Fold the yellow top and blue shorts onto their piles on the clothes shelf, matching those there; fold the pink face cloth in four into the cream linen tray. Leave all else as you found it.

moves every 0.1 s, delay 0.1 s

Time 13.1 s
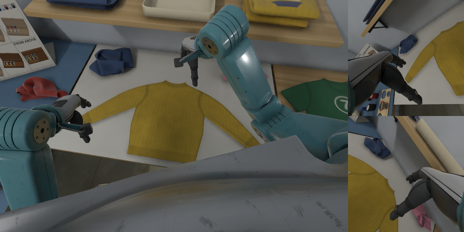C563 R513599342500600500475500597096t515488623i521606624m504606625e567598291 L435610301500600500525500403096t515512623i521394624m504394625e427609225 E486563

hold
E502490
E508465
E516432
E522403
E526389
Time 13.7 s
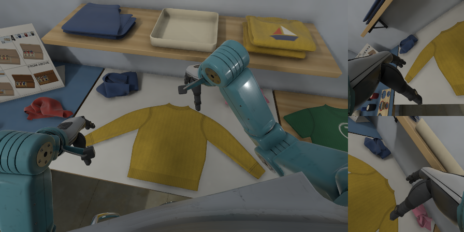C553 R517602339500600500479500598096t515488623i521606624m504606625e569601286 L437613301500600500521500402096t515512623i521394624m504394625e427612225 E488553

E524394
E519417
hold
hold
hold
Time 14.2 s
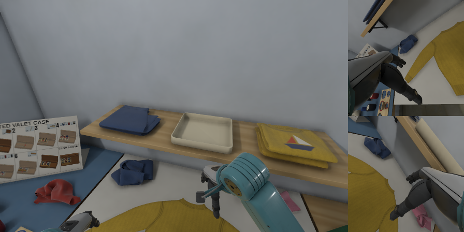C527 R528612332500600500489500599096t515488623i521606624m504606625e574610274 L445623303500600500510500401096t515512623i521394624m504394625e427622228 E494527

hold
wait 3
B499501498
B495507489
B489516474
B483527458
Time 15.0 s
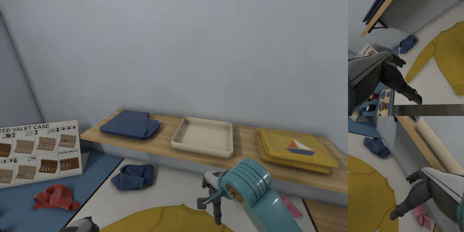C526 R528612332500600500490500599096t515488623i521606624m504606625e574611273 L445623303500600500510500401096t515512623i521394624m504394625e426622228 E494526

B477535445
B474540437
B473543433
B473543433
B475539438
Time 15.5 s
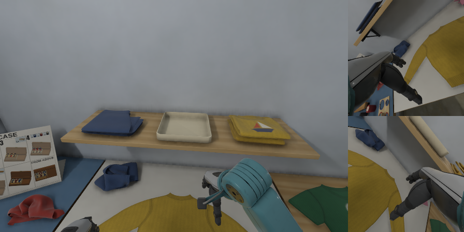C526 R528612332500600500490500599096t515488623i521606624m504606625e573611270 L445623303500600500510500401096t515512623i521394624m504394625e425622229 E494526

B479533447
B484525459
B490516475
B496506490
hold
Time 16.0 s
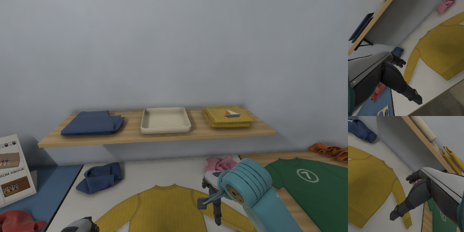C526 R528612332500600500490500599096t515488623i521606624m504606625e575611274 L445623303500600500510500401096t515512623i521394624m504394625e427622229 E494526

hold
hold
hold
hold
hold
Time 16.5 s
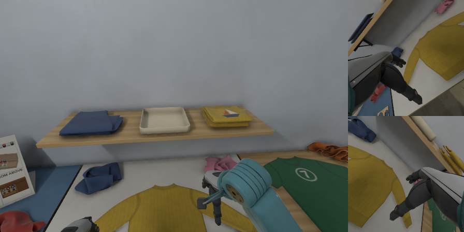C526 R528612332500600500490500599096t515488623i521606624m504606625e574611274 L445623303500600500510500401096t515512623i521394624m504394625e427622229 E494526

E501503
E505521
E512549
E518575
E520585
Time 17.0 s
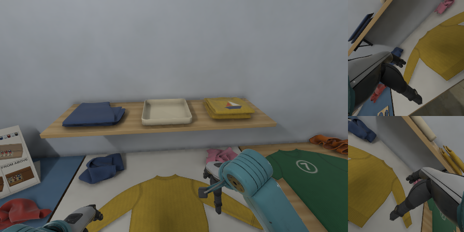C530 R530610332500600500492500600096t515488623i521606624m504606625e575609273 L447621304500600500508500400096t515512623i521394624m504394625e427620230 E495530

E517571
hold
hold
hold
hold
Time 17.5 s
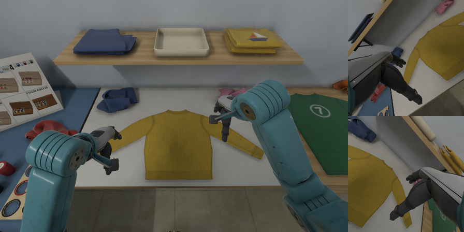C549 R539603332500600500500500600096t515488623i521606624m504606625e579602270 L453614311500600500500500400096t515512623i521394624m504394625e427614239 E500549

hold
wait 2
R503502500500498500500t500504501i500496501m500496500 L498502501500502500500t500496501i500504501m500504500
R507504500500496500500t500510501i500490501m500490500 L495504503500504500500t500490501i500510501m500510500
R511505500500495500500t500511501i500488501m500488500 L493507504500505500500t500489501i500512501m500512500
R514507499500494500500t500513500i500488500m500488500 L491509506500506500500t500487500i500512500m500512500
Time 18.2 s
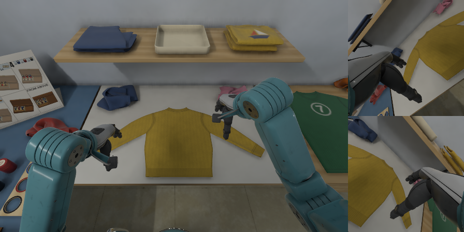C550 R540604332500600500497500600093t515493624i521600626m504602625e580602268 L452615312500600500497500400093t515507624i521400626m504398625e426613239 E500550

R517509499500491500500t500512500i500489500m500488500 L490510507500508500500t500488500i500511500m500512500
R519510499500490500500t500512500i500489500m500488500 L488511508500510500500t500488500i500511500m500512500
R522511500500489500500t500513500i500489500m500488500 L486513509500511500500t500487500i500511500m500512500
R524513500500488500500t500511500i500489500m500488500 L484515510500512500500t500489500i500511500m500512500
R526513499500487500500t500501500i500499500m500497500 L484515510500513500500t500499500i500501500m500503500
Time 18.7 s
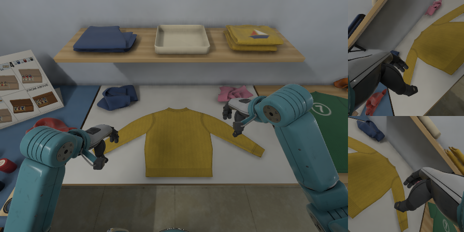C550 R549608332500600500481500598054t515512625i521581626m504582625e590602261 L446621316500600500482500402055t515488625i521419626m504418625e418612237 E500550

R526513499500487500500t500508499i500494499m500497499 L484515510500513500500t500492499i500506499m500503499
R526513499500487500500t500500499i500497500m500498500 L484515510500513500500t499500500i500503500m500502500
R525513499500487500500t500504500i500496500m500496500 L484515511500512500500t500497500i500504500m500504500
R525512499500487500500t500507499i500495499m500497500 L483515511501512500500t501492499i500505499m500503500
R525512500500487500500t502521496i500487497m500494498 L483515510501513500500t502478495i500514497m500507498
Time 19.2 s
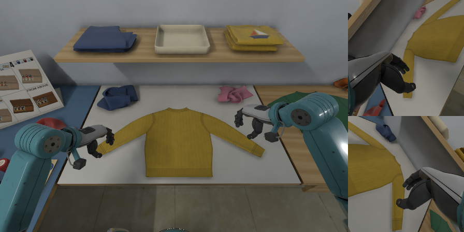C550 R561615331500600500461500592040t515519624i521574625m504575625e602598252 L439628320500600499461499408041t515481624i521426625m504425625e408608237 E500550

R525513500500488500500t500499500i500499500m500500501 L484515510500513500500t500499500i500501500m500501500
R525513499500488500500t499494501i500505501m500501500 L484515511500512500500t499507501i500495501
R526513499500487500500t499490502m500502501 L484515511500512499500
R526512500500487500500 L484515510500512500500
R525513500500488500500 L484515510500513500500
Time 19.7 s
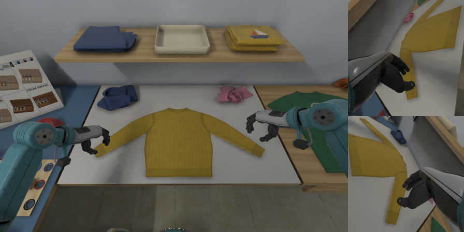C550 R574621331500600500440500580033t515524624i521571625m504572625e611593247 L430636326500600500441500419032t515476624i521429625m504428625e401604241 E500550

R524513499500488500500 L484515511501513500500
R523512499500488500500 L485514510500512500500
R521510499500489500500 L487513508500510500500
R519509500500491500500 L488511507500509500500
R516508500500492500500 L490509506500508500500
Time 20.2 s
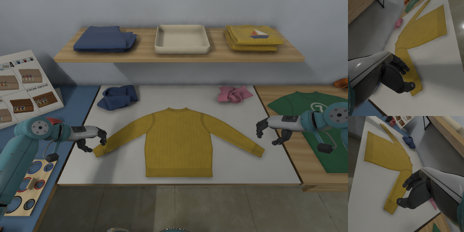C550 R588628330500600500423500564036t515521624i521572625m504573625e614590247 L421644332500600500424500436036t515479624i521428625m504428625e398600248 E500550

R512506499500494500500 L493507505500506500500
R508505499500495500500 L495505504500504500500
R505502500 L497502502
hold
R500500500
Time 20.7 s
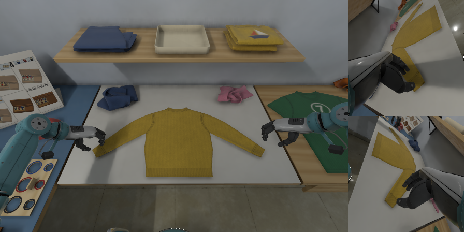C550 R594631330499600500417499555036t515521624i521572625m504573625e615588249 L418647334501600500418500443036t515479624i521428625m504428625e398598253 E500550

hold
hold
L501503501
L501506501
L502508501
L502510501
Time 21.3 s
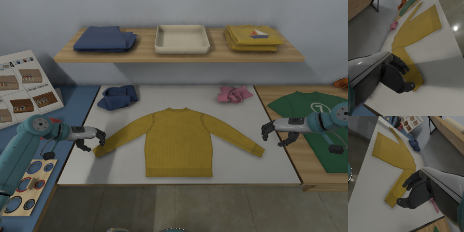C550 R594631330500600500417500555036t515521624i521572625m504573625e615588249 L418649334500600500418500443036t515479624i521428625m504428625e398599253 E500550

L502510502
L502510502
L502508502
L502507501
hold
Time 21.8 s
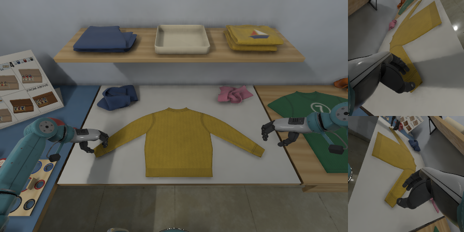C550 R594631330500600500417500555036t515521624i521572625m504573625e615588249 L419654335500600500418500443036t515479624i521428625m504428625e400600254 E500550

hold
hold
L500501500
L500502500
L500503500
L500503500
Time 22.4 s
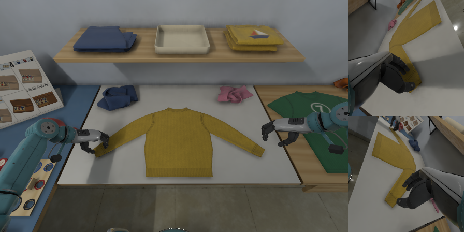C550 R594631330500600500417499555036t515521624i521572625m504573625e615588249 L419655335500600500418500443036t515479624i521428625m504428625e400600254 E500550

L500504500
L500504500
L500503500
L500503500
L500503500
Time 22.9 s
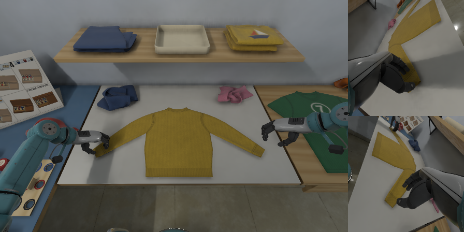C550 R594631330500600500417499555036t515521624i521572625m504573625e615588249 L419657335500600500418500443036t515479624i521428625m504428625e401600254 E500550

L500504500
L500504500
L500504500
L500504500
hold
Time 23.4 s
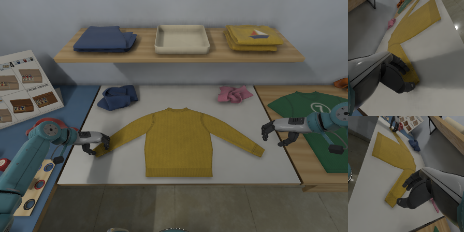C550 R594631330500600500417499555036t515521624i521572625m504573625e615588249 L419658336501600500418500443036t515479624i521428625m504428625e401600255 E500550

Lt500500501
hold
Lm500499501
hold
Li500500501
Lt500496500i500502500m500503500
Lt500494500i500505500m500505500
L501504500i500506500m500505500
L502503501t500494500i500505500m500505500
L503503501t500494500i500505500m500505500
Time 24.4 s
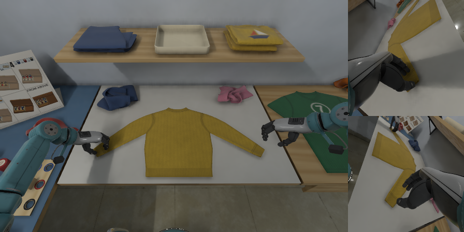C550 R594631330500600500417499555036t515521624i521572625m504573625e615588249 L419658336500600500418500443030t515476625i521431625m504431625e402600255 E500550

Lt500494500i500506500m500505500
L502504500t500494500i500505500m500505500
L502503501t500494500i500506500m500505500
L503503501t501494500i500506500m500505500
Lt501493500i500506500m500506500
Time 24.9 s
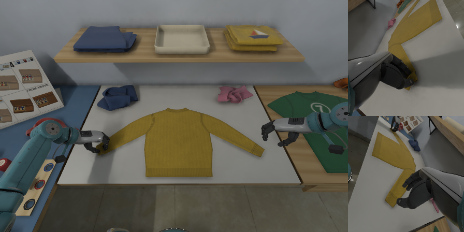C550 R594631330500600500417499555036t515521624i521572625m504573625e615588249 L420658336500600500418500443015t514469625i521439626m504439626e402600256 E500550

L502504501t501493500i500507500m500506500
L502504501t500493499i500507499m500506499
L502503501t500492499i500507498m500506499
Lt500496499i500507498m500506499
L501504500i500502499m500505500
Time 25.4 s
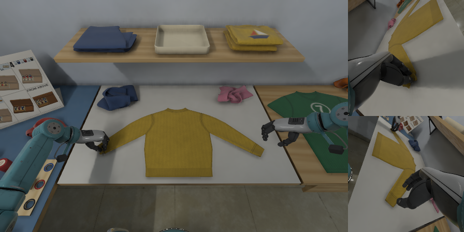C550 R594631330500600500417499555036t515521624i521572625m504573625e615588249 L421658337500600500418500443000t515462626i521447626m504447625e403600256 E500550

Lt500495498i499503499m500501499
L500503499t502480493i498511496m500504497
Lt504467486i498520491m501509495
Lt506459478i497526486m501512493
hold
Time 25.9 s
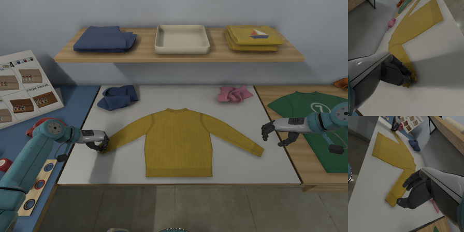C550 R594631330500600500417499555036t515521624i521572625m504573625e615588249 L422658337500600500418500443000t514461625i520448626m505449625e403600256 E500550

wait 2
L502498500
L504495500500501501500
L505490500
L506485500500502500500
L509481500
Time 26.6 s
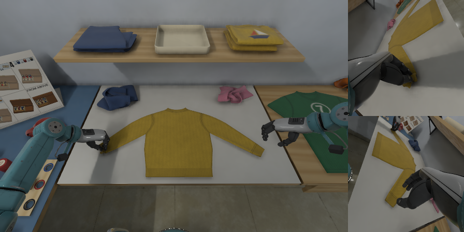C550 R594631330500600500417500555036t515521624i521572625m504573625e615588249 L423656337499600500417499444000t515460625i522448626m505449625e402600256 E500550

L512479501500502500500
L515478500500504500500
L518476501500505500500
L521476501500505500500
L523476501500506500500
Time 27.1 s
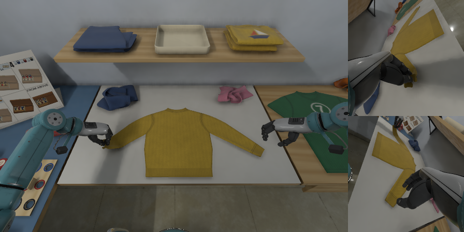C550 R594631330500600500417500555036t515521624i521572625m504573625e615588249 L429646337499600500415500448000t515460625i522448626m505449625e402599257 E500550

L524477501500507500500
L526478501499507500500m500512493
L527481501499506499500
L528483501500506499500
L528485500500507500500
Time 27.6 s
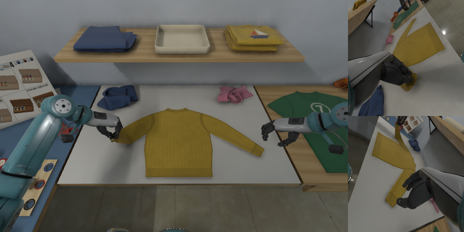C550 R594631330500600500417500555036t515521624i521572625m504573625e615588249 L443633338499600500409499459000t515460625i522448626m504450625e404598263 E500550

L529487501500507500500
L529490501500507499500
L529491500500507499500
L529491500500507500500
L531492500500507500500
